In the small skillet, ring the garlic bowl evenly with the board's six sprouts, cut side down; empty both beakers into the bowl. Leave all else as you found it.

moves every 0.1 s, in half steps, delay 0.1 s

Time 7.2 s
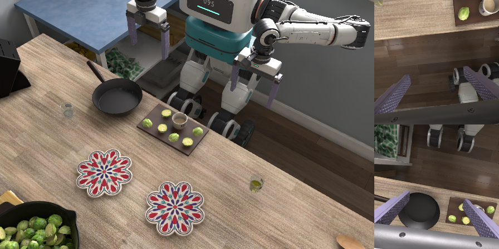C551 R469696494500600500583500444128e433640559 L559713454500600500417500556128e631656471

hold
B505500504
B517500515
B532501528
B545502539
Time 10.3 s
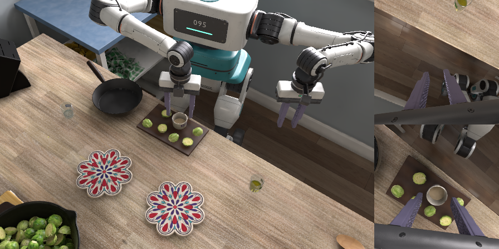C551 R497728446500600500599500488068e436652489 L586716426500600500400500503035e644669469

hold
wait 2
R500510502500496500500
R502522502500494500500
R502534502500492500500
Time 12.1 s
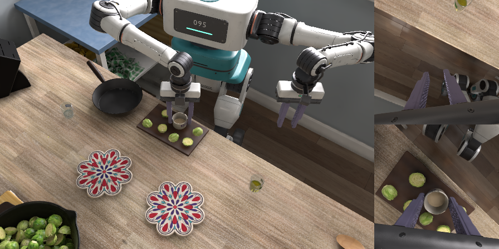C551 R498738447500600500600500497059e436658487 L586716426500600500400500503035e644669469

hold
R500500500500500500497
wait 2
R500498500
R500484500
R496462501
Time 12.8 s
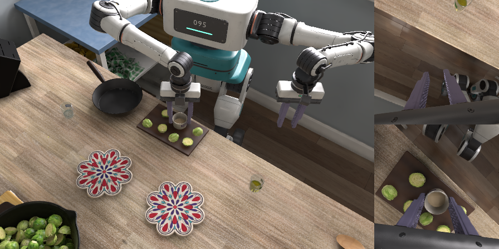C551 R498738447500600500600500497055e436658487 L586716426500600500400500503035e644669469

R479438508500502500500
R457424519500504500500
R425446533500506500500e435468552
R401478545500508500500e415484566
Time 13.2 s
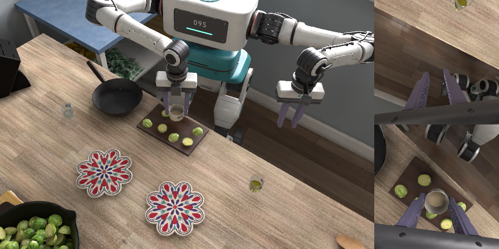C551 R493726449500600500600500496055e431652491 L586716426500600500400500503035e644669469

R389496549500510500500e409500575
R388500549500510500500e414508581
R388500549502508502500e421512585
R386500552502508502500e430516590
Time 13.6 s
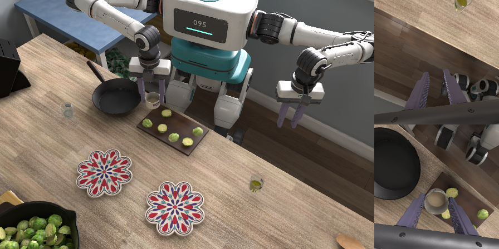C551 R470723459501600499599499489055e412651508 L586716426500600500400500503035e644669469

R388500549502510502500e435522595
R391502548500510502500e447526592
R410518541500508502500e461528577
R433532530e474528554
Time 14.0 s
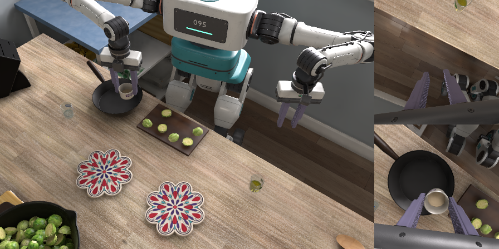C551 R446723470500600499598499482055e398656528 L586716426500600500400500503035e644669469

R462540516502502502500e487520525
R485538505
R498524500
hold
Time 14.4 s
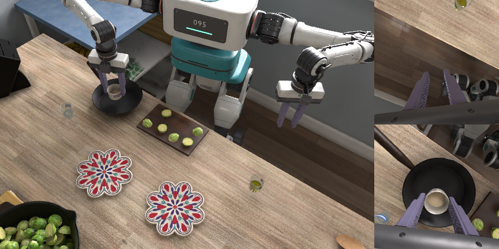C551 R436731474500600500598500480055e394661536 L586716426500600500400500503035e644669469

hold
hold
R502506500500500500490
R502516502500500500490
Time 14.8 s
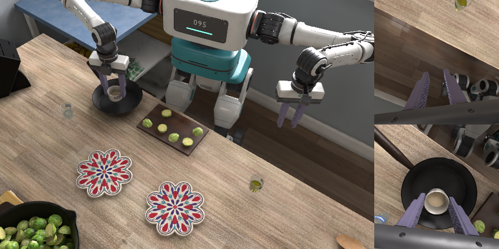C551 R436732474500600500598500480055e394661536 L586716426500600500400500503035e644669469

R504524501500500500490
R506526501
R506526501
R504520501500500500512
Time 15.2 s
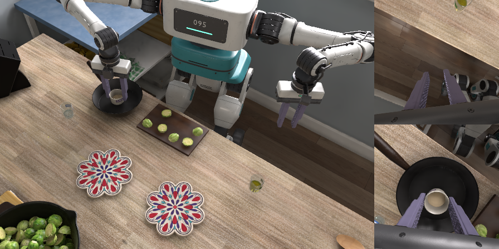C551 R438737474500600500598500480054e394663535 L586716426500600500400500503035e644669469

R502510502
hold
R500500500
R500498500
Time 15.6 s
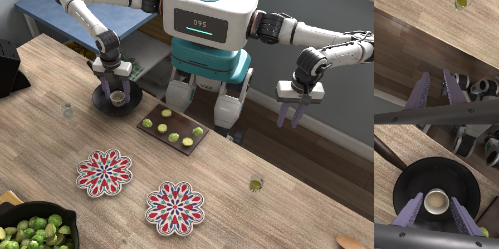C551 R438739474500600500598500480066e394664534 L586716426500600500400500503035e644669469

R500480500
R505460497500502500473
R535446483500510500500
R571442465500518500500e532458438
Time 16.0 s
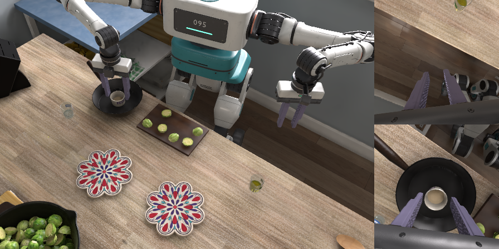C551 R439734474500600500598500478066e394662534 L586716426500600500400500503035e644669469

R596464452500526500500e552454412
R613490444500530500500e563464399
R619502443500532498500e575474397
R621502443500532498500e585480403
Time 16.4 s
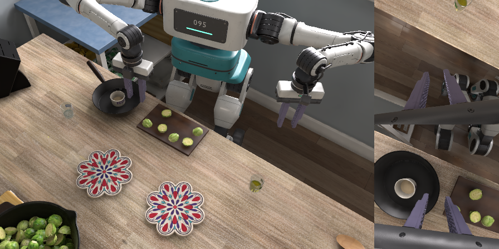C551 R461727463499600500591501459039e405653517 L586716426500600500400500503035e644669469

R623502441500532498500e592486410
R623504441498532498500e600492419
R621504441498532498500e604498428
R619504441498532498500e610502437
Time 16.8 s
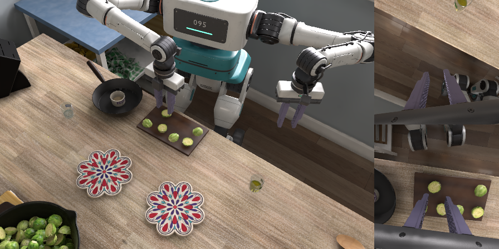C551 R488728450499600501579501438039e425650496 L586716426500600500400500503035e644669469

R617506442498532498500e612508447
R607512446498528498500e606516458
R570524463498518498500
R531534482498508498500
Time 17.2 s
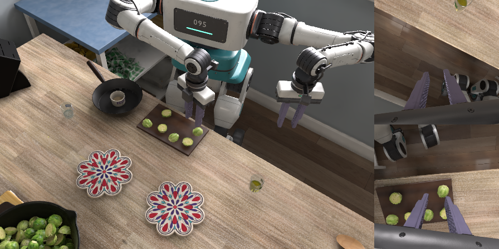C551 R512730439499600501564501423039e450652484 L586716426500600500400500503035e644668469

R507524493 L498500500
R502508498
hold
hold
R500516500
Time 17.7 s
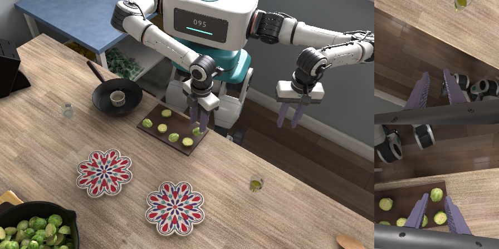C551 R514734438500600500562500422039e454654482 L586716426500600500400500503035e644668469

R500532500500502500497
R500538502
R502534502
R502520500
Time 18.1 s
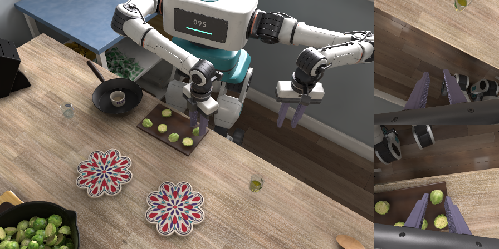C551 R514739438500600500561500421039e454657481 L586716426500600500400500503035e644668469

R500508500500500498497
hold
R498500500500500500497
hold
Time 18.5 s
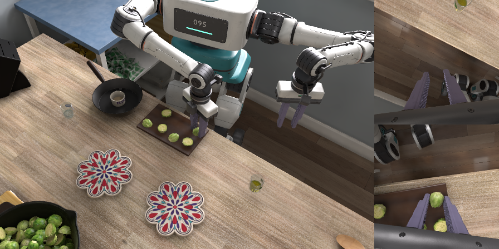C551 R514742438501600500561499421033e454659481 L586716426500600500400500503035e644668469

hold
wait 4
R502498500
R502496500500498500500
R502494500
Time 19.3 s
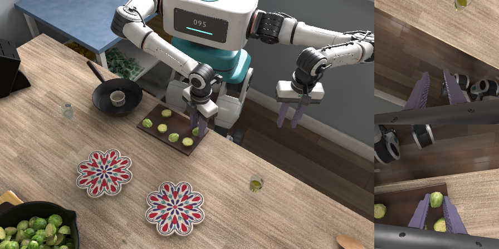C551 R514742438500600500561500421031e454658481 L586716426500600500400500503035e644668469

R500494500
R500492500
R500486500
R500474500
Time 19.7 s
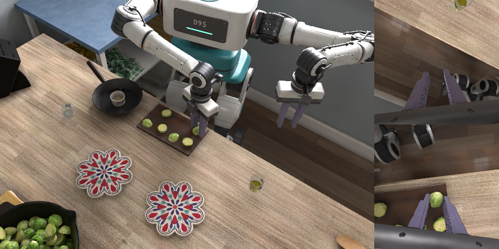C551 R514740438500600500562500422031e454658481 L586716426500600500400500503035e644668469

R495462503
R469446510
R440440518500498502500
R410460528e422470536
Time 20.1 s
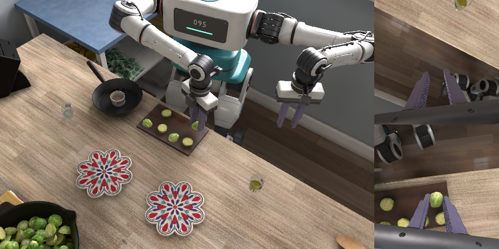C551 R512732439500600500562500422031e451654483 L586716426500600500400500503035e644668469

R391488534502496500500e401482546
R381500536502496500500e397492554
R379502539502496500500e402498559
R381500538500496502500
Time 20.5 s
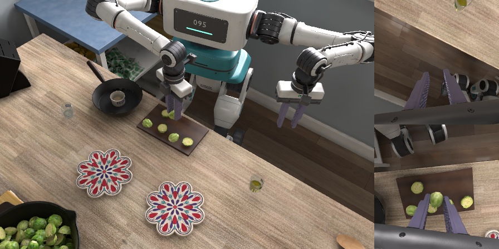C551 R489727446500600500564499423031e431649493 L586716426500600500400500503035e644669469

R381500538500496502500
R381502536
R379502537502498502500
R381500538502496502500e439512582
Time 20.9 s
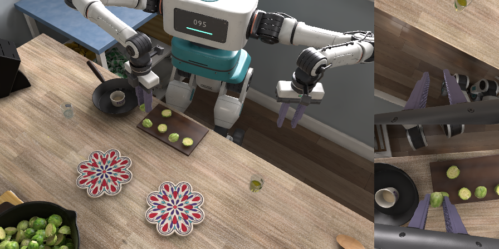C551 R463727454500600499566499425031e411651509 L586716426500600500400500503035e644669469

R383500538
R387504535500496502500
R397510533
R433522522
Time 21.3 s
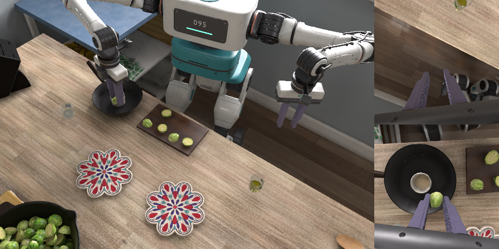C551 R437727462500600499568499427031e399656527 L586716426500600500400500503035e644669469

R471530508
R494522501
hold
R500500500500500500500
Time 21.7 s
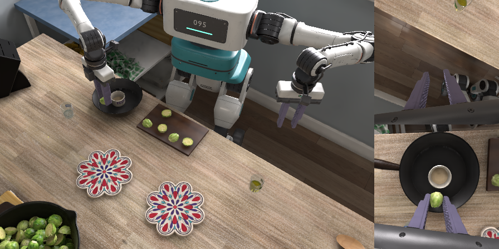C551 R428732465500600500568500427031e395660533 L586716426500600500400500503035e644669469

hold
hold
R502512500
R502524500
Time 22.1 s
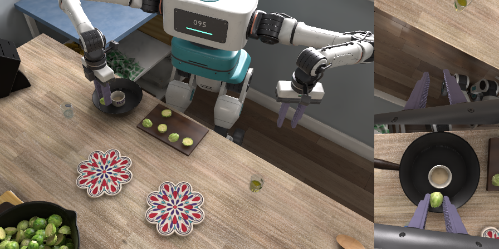C551 R428732465500600500568500427031e395660533 L586716426500600500400500503035e644669469

R500534500e499506496
R500538500e499506496
R500536500
R500530502500500500509
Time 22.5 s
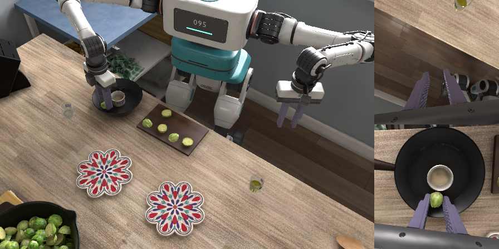C551 R428739465500600500568500427031e395661532 L586716426500600500400500503035e644668469

R500516502
hold
hold
hold
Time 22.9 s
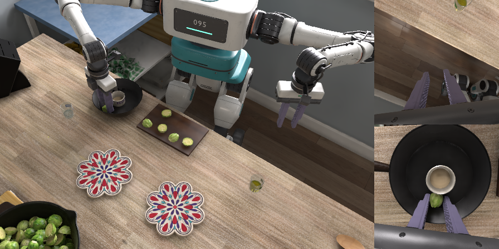C551 R428743465500600500568500427040e395663531 L586716426500600500400500503035e644669469

hold
R500496500
R500480500
R504458497500504500500
R516438491500520500500
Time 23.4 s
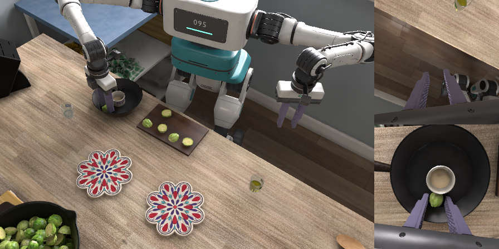C551 R428741465500600500568500427040e395662532 L586716426500600500400500503035e644669469

R532430485502540500500
R545448479502556500500e524462469
R550476476500564500500e527468462
R552494475500566500500e527478460
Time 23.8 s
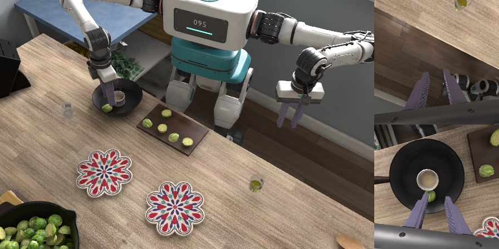C551 R435728462500600500546500411040e398656527 L586716426500600500400500503035e644669469

R553500477500566500500e527482460
R554504477500566500500e529482460
R554502475500568500500e531482461
R552502475498568498500e533482463
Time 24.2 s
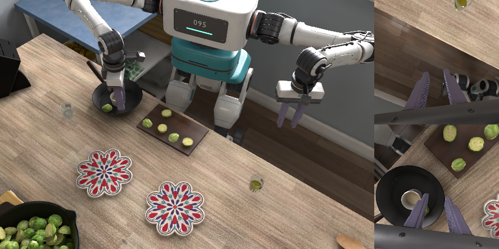C551 R446728457500600501498501400040e405651518 L586716426500600500400500503035e644668469

R552502475498566498500
R552502475500566500500
R552502475500566500500
R552506475500566500500
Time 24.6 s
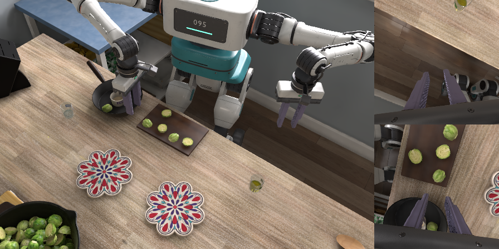C551 R458728451500600501450500414040e413647510 L586716426500600500400500503035e644668469

R549512478498560498500
R532524485498542498500e526496478
R517532493500522500500
R505522497500508500500
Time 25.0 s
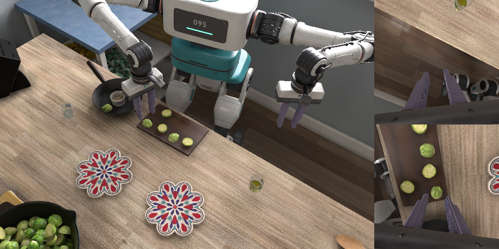C551 R468731447500600500419500442040e421646503 L586716426500600500400500503035e644669469

hold
hold
hold
R500514500
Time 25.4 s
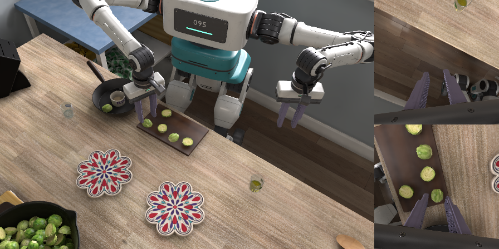C551 R468734447500600500417500445040e421646502 L586716426500600500400500503035e644669469

R500530500500500500497
R500538500
R500532502
R500520502
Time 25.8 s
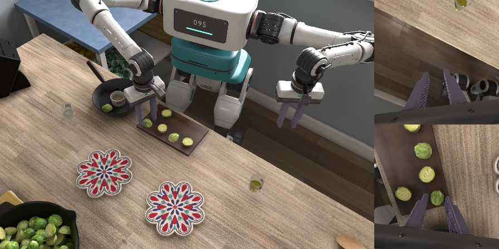C551 R468739447500600500416500445040e421649500 L586716426500600500400500503035e644669469

R500506500500500500497
hold
R500500500500500498497
hold
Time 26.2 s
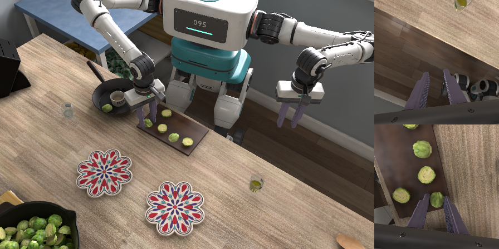C551 R468742447500600500417500445034e421650500 L586716426500600500400500503035e644669469

hold
hold
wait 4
R500498500498502502500
hold
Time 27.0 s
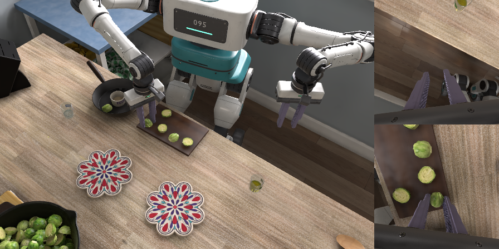C551 R468742447501600500416501445031e421650500 L586716426500600500400500503035e644669469

R500496500
R498494500
R500490500
R500486500
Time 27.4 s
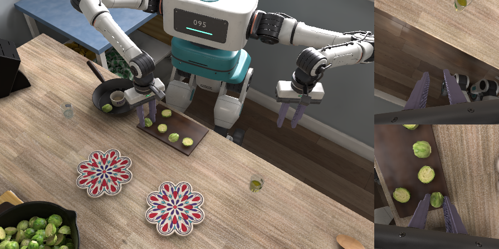C551 R468741447500600499416499446031e421649500 L586716426500600500400500503035e644669469

R500474500
R495460503500498500500
R469446520500486500500
R442442544502472500500e453478562
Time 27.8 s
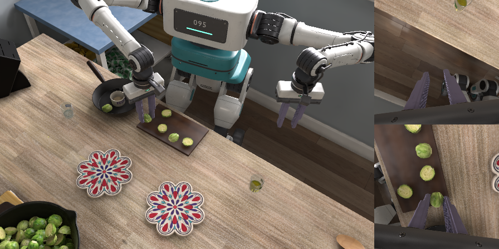C551 R467734448500600499417499444031e421647502 L586716426500600500400500503035e644669469

R417462564502462500500e435492582
R401488573500454502500e425514595
R393500577500450502500e425528603
R393502579502450502500e434534607
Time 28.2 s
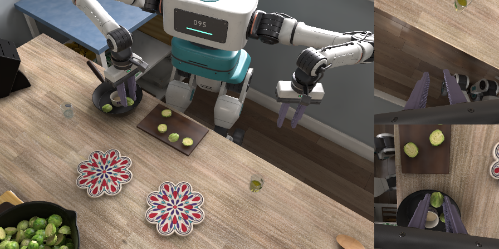C551 R448727462500600499438499422031e407646519 L586716426500600500400500503035e644669469

R397504578502452502500e446540607
R406510570502456502500e459544600
R438522545502472502500
R471532520502486502500
